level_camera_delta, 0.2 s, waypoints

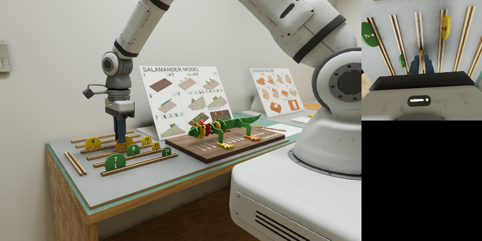R -184 234 707, 0 100 0, -61 0 79, 14. Base. Camera 293, 1 24 97, 100 -2 0

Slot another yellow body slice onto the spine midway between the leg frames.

R500504500501501500500 B500500500
